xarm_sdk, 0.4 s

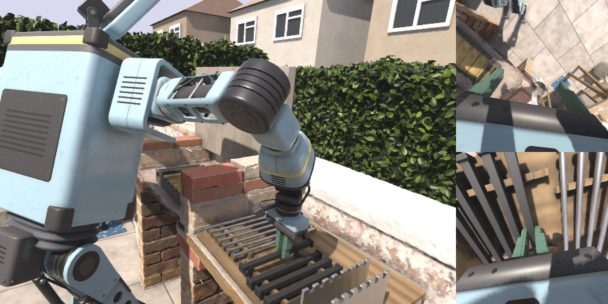R 131 -592 55, 1 1 -100, 57 82 1, 14. L 342 307 400, 0 0 -100, 0 100 0, 110. Base. Camera -538 -707 506, 89 39 -26, 41 -91 5
right.set_servo_cartesian([130.7, -591.6, 55.2, 179.2, 0.0, 145.4])
right.set_gripper_position(105)
left.set_servo_cartesian([342.0, 307.3, 400.3, -180.0, -0.1, -179.9])
left.set_gripper_position(850)
base.move(0.0, 0.0, 0.0)

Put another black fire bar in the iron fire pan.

right.set_servo_cartesian([186.5, -545.6, 127.8, 179.2, 0.0, 145.4])
right.set_gripper_position(0)
left.set_servo_cartesian([341.8, 308.1, 400.1, -180.0, -0.1, -179.9])
